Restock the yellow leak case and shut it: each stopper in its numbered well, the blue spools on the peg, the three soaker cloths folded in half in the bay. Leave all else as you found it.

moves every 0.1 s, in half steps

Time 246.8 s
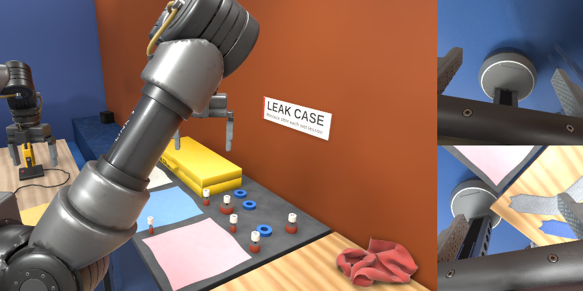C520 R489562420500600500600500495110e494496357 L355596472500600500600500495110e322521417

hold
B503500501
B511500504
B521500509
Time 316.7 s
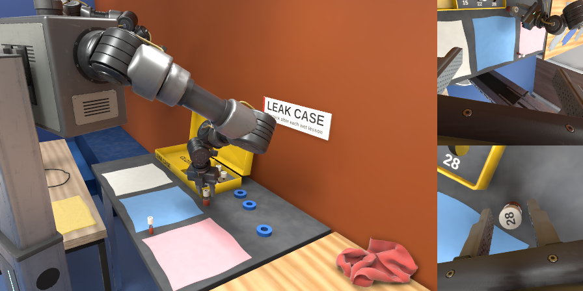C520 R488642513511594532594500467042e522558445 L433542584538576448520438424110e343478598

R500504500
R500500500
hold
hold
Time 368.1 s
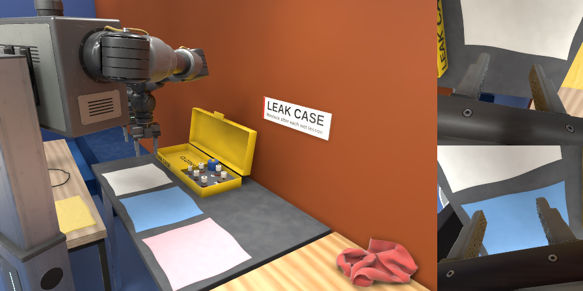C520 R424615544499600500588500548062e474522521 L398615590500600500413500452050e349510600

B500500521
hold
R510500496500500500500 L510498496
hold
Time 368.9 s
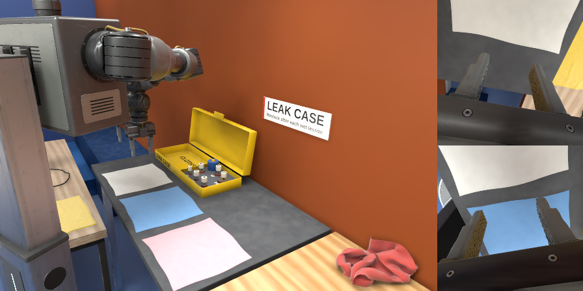C520 R420615546500600500586500552062e471522525 L392615591500600500414500448050e343510598

hold
hold
hold
hold
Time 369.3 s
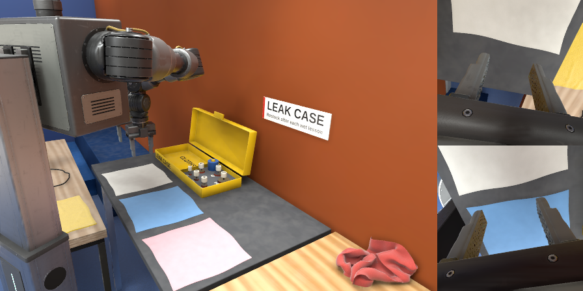C520 R421615546500600500586500552062e471522525 L393615590500600500414500448050e343510598

R497508500e500508500 L499508501e500508500
R500522500e500522500 L500522500e500522500
R501540499e500540500 L501540499e500540500
R503552500e500552500 L501552499e500552500
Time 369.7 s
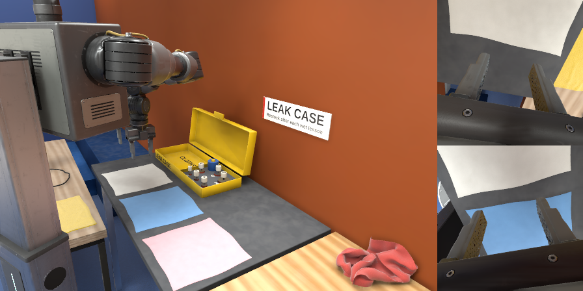C520 R420619546500600500586500552062e471526525 L392619590500600500414500448050e343514598

R500562500e499560499 L500562500e501560499
R500552500e499550499 L499552501e500550500
R499538499e500538500 L500538500e500538500
R500538497e500538500 L501536499e500538500
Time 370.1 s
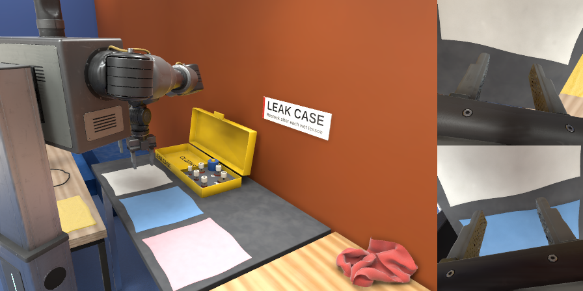C520 R420630546500600500586500552062e471536525 L392630591500600500414500448050e344524598

R501536499e500536500 L500536497e500536500
R500530500e500530500 L500530500e500530500
Re501518501 Le497516500
hold
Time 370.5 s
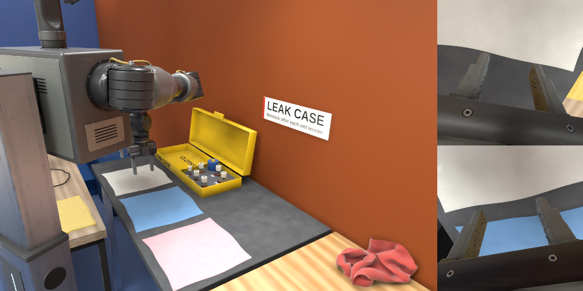C520 R420635546500600500586500552062e471542525 L393635591500600500414500448050e344530598

L499498499
hold
hold
R501504501500500500495 L500504500
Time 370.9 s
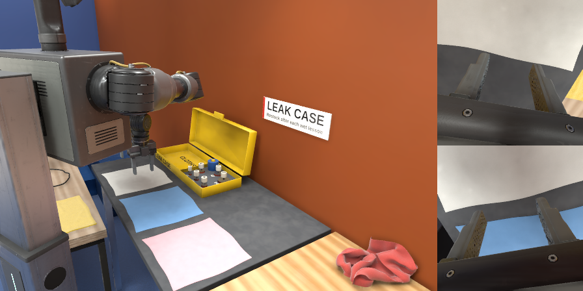C520 R420635546500600500586500552062e471542525 L392635590500600500414500448050e343530599

R501514501 L500514500
R500526500 L500526500
R499540501500500500495 L500540500
R499550501 L500550500
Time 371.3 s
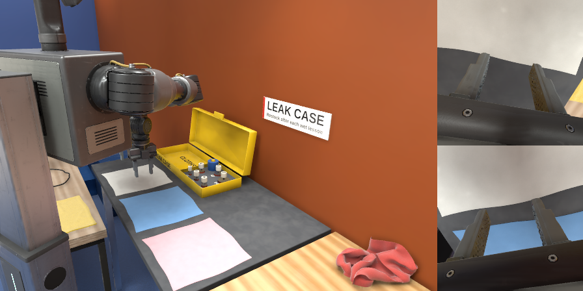C520 R420640546500600500586500552052e470545524 L392639591500600500414500448050e344533598

R499554501 L500556500
R499556501 L500556500
R499546501 L500546500
R499536501 L500534500
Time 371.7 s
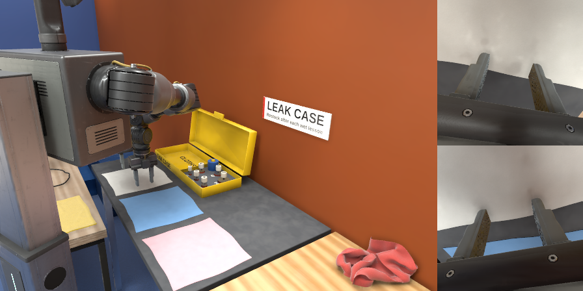C520 R420649547500600500586500552052e468553523 L392649591500600500414500448050e346541598

R500522500500500500497 L500522500
R500512500 L500512500
L500504500
hold
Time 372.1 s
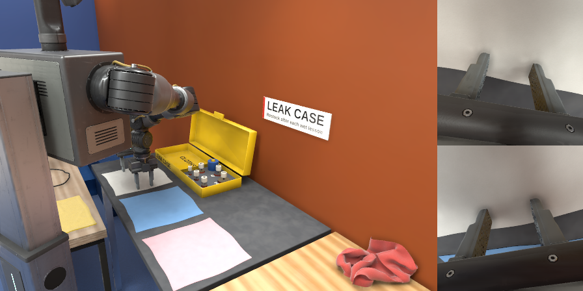C520 R420653547500600500586500552049e467555523 L392653591500600500414500448050e346543597

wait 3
R500504500 L500502500
L500504500
hold
hold
R500504500500500500497 L500504500500500500497
hold
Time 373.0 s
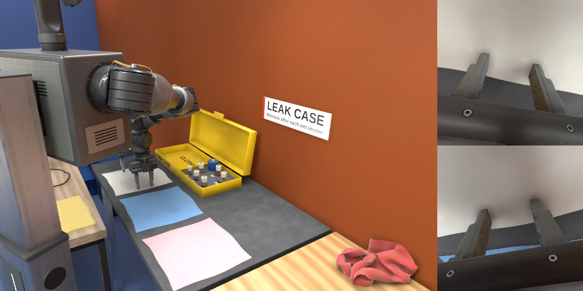C520 R420653547500600500586500552049e467555523 L392653591500600500414500448050e346544597

hold
R500504500500500500497
L500502500500500500497
R500504500500500500497
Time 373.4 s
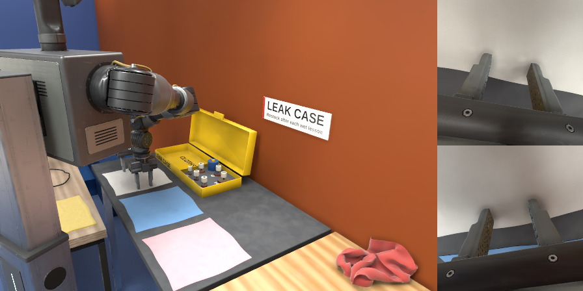C520 R420653547500600500586500552044e467555523 L392653591500600500414500448045e346544597

L500504500500500500497
R500504500500500500497
L500502500500500500497
R501504501500500500497
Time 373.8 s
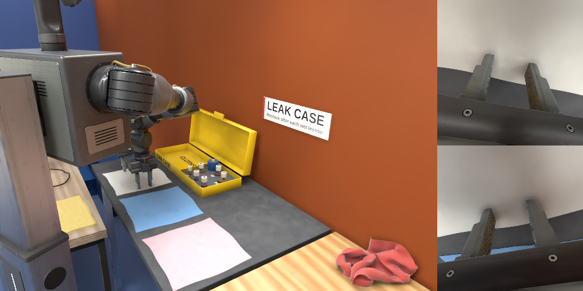C520 R420653547500600500586500552040e467555523 L392653591500600500414500448040e346544597

L500504500500500500497
R501504501500500500497
L500502500500500500497
R500504500500500500497
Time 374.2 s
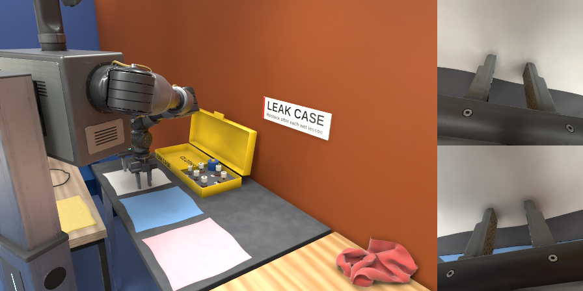C520 R420653547500600500585500552035e467555523 L392653591500600501414500448035e346544597

L500504500500500500497
R500504500500500500497
L500502500500500500497
R501504501500500500497
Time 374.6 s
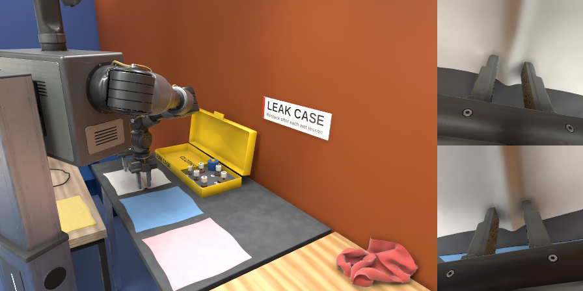C520 R420653547500600500585500552030e467555523 L392653591500600501414500448030e347544597

L501504501499500499497
R501504501500500500497
L500502500500500500497
R500504500500502500497
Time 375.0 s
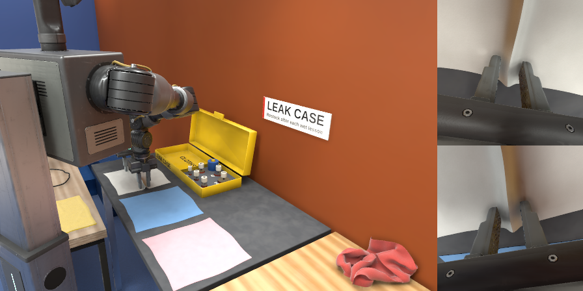C520 R420653547500600500585500552026e467555523 L392653591500600500414500448025e346544597

L500504500500500500497
R500504500501500501497
L500502500500500500497
R501504501500500500497
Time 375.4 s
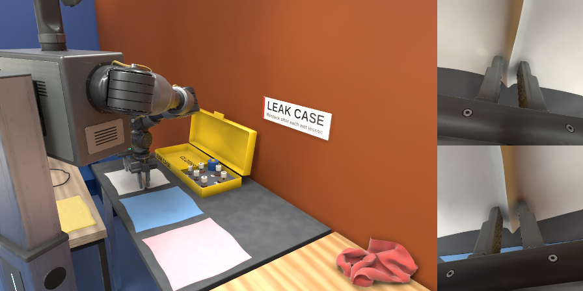C520 R420653547500600500585500552021e468555523 L392653591500600501414500448019e346544597

L501504501500500500497
R503504500500500500497
L501502501499500499497
R503504500500500500497
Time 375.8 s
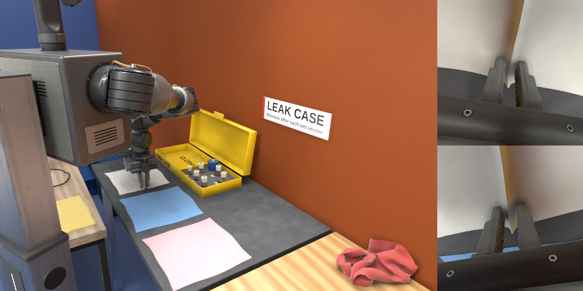C520 R420653547500600500585500552016e468555523 L392653591500600501414500448014e346544597

L501504501500500500497
R500504500500500500497
L500502500500500500497
R500504500500500500497
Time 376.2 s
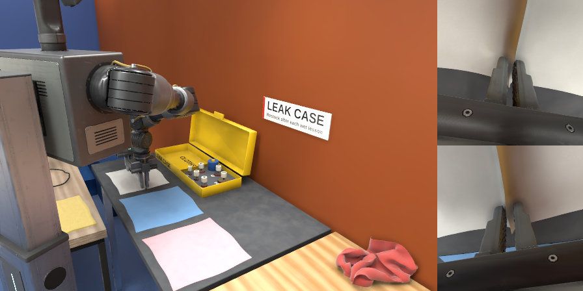C520 R420653547500600500585500552011e467555523 L392653591500600500414500448008e346544597

L500504500500500500497
R500504500500500500497
hold
hold
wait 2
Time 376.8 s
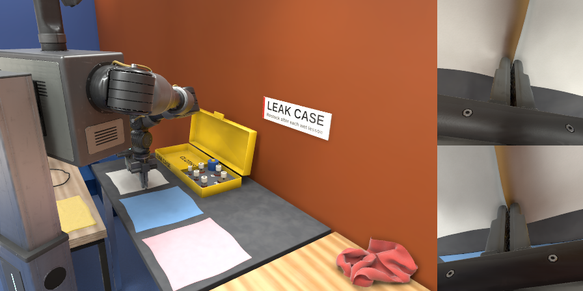C520 R420653547500600500585500552003e467555523 L392653591500600501414500448003e346544597

R503504500500500500497 L500502500499500501497
hold
hold
R503500500 L500498500
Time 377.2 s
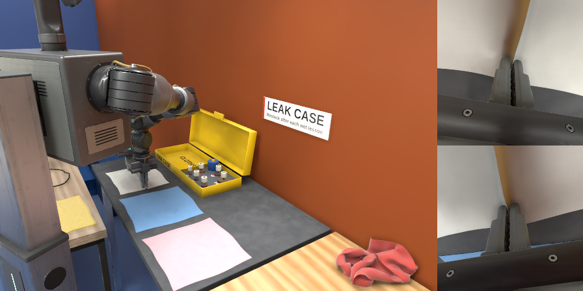C520 R420653547500600500585500552002e468555523 L392653591499600500414500448002e347544597

R501496501 L500496500
R501492501 L500492500
R500486500e497486506 L500486500
R500482497e500482506 L500480500
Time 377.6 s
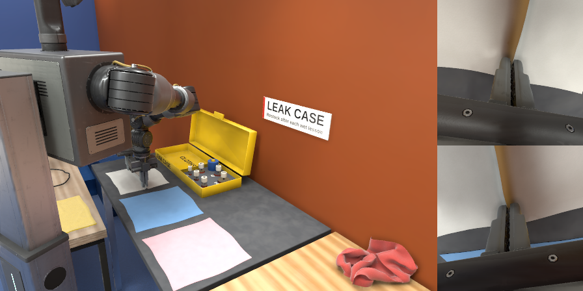C520 R420652547500600500585500552002e468554523 L392652591499600500414499448002e346543597

R500476500 L500474500
R500472500 L500470500
R500466500 L500466500
R501462499 L503462500
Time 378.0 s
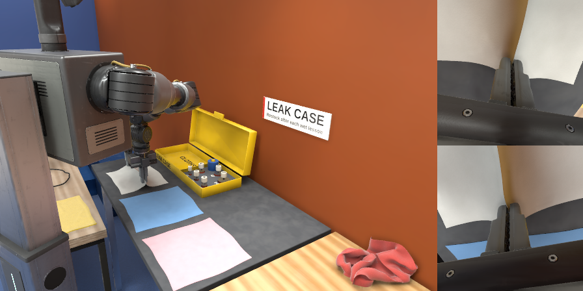C520 R420647547500600500585500552002e469550524 L392647591499600500414500448002e345539598

R501458499 L500458500
R500456500 L500456500
R500452500 L499454499
R499450499 L500450500
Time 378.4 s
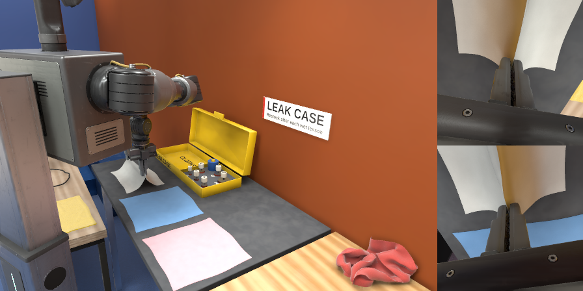C520 R420638547500600500585500552002e471544525 L392638591499600500414500448002e343533598

R501450499e504460504 L500450500
R500450500e500450506 L500450500
R500452500e497442506 L500452497500500500500
R500454500e498446504 L501452499
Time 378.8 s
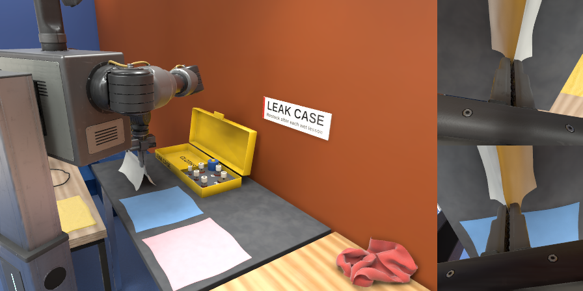C520 R420628547500600500585500552002e471535525 L392628591500600500414500448002e341526599

R499460499e501460501 L500458500
R500462500e500460500 L500464500e493486498
R500468500e497460500 L500470500e496476498
R500472500e494460500 L500474500
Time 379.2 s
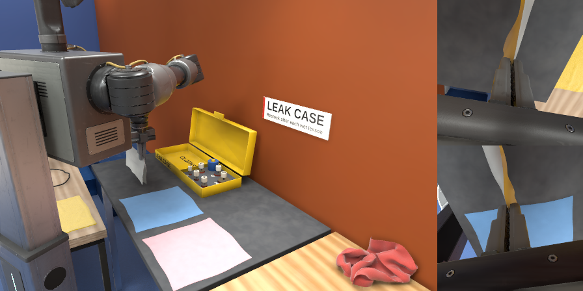C520 R420621547500600500585500552002e471526526 L392621591500600500414500448002e340522598

R499480499 L500478500
R501484499 L500484500
R501492499 L500490500
hold
